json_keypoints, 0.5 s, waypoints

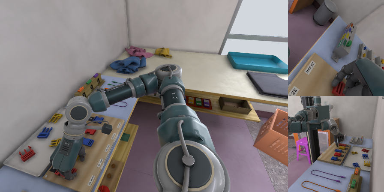R 380 -123 32, 14 0 -99, -21 98 -3, 22, tips 15 20 124, 20 70 125, 7 44 74, -10 40 66, -21 39 59. Camera 85 -80 510, 36 -67 -65, -88 -47 -1
{"arm": {"points": [362.4, -122.6, 150.8, 384.1, -143.7, 32.8, 375.3, -102.6, 31.3], "thumb": [15.2, 20.0, 124.1], "index": [20.0, 70.4, 124.8], "middle": [6.5, 43.7, 74.2], "ring": [-9.8, 40.1, 65.5], "little": [-21.4, 39.1, 59.4]}}

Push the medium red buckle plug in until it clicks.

{"arm": {"points": [354.7, -125.9, 167.3, 379.4, -153.5, 49.8, 369.4, -98.7, 48.0], "thumb": [15.2, 15.0, 124.1], "index": [8.7, 88.1, 125.2], "middle": [6.5, 43.8, 73.6], "ring": [-9.8, 40.2, 65.0], "little": [-21.2, 39.1, 59.4]}}
